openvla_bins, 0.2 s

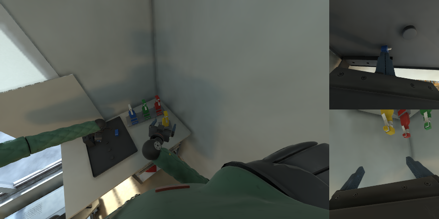R 2 85 661, 28 -43 86, -95 -23 19, 110. L -561 254 927, -41 69 60, 29 72 -63, 0. Base. Camera 901, 0 -66 -75

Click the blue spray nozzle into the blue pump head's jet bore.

128 128 128 128 128 128 255 129 127 127 129 125 123 35 128 128 128
